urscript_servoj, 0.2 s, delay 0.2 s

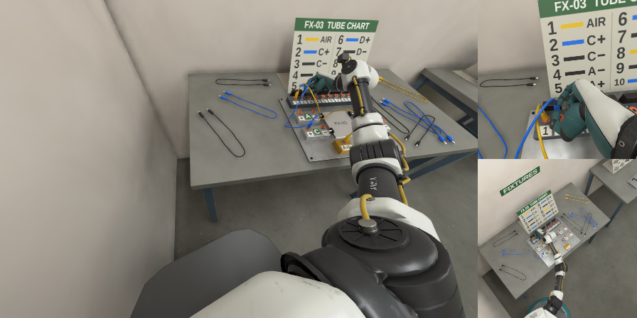R joints 44 60 62 77 -61 22, 580 -623 74, 39 54 -75, 81 -59 0, 3, tips 18 34 106, 18 58 108, 7 46 62, -10 43 56, -22 42 50. Torso joints 208. Base. Head -27 48. Camera 142 -41 487, 46 -30 -84, -45 -89 7
servoj([0.7610, 1.0539, 1.0760, 1.3432, -1.0659, 0.3815])
rq_move(248)
set_thumb([0.018, 0.034, 0.106])
set_index([0.018, 0.058, 0.108])
set_middle([0.007, 0.046, 0.062])
set_ring([-0.010, 0.043, 0.056])
set_little([-0.022, 0.042, 0.050])
set_torso([0.208])
set_base([0.000, 0.000, 0.0000])
set_head([-0.4687, 0.8382])

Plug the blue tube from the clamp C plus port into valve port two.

servoj([0.7440, 1.0632, 1.0926, 1.3527, -1.0597, 0.3932])
rq_move(255)
set_thumb([0.018, 0.041, 0.103])
set_index([0.021, 0.050, 0.103])
set_ring([-0.010, 0.043, 0.055])
set_little([-0.021, 0.041, 0.051])
set_base([0.000, 0.000, -0.0003])
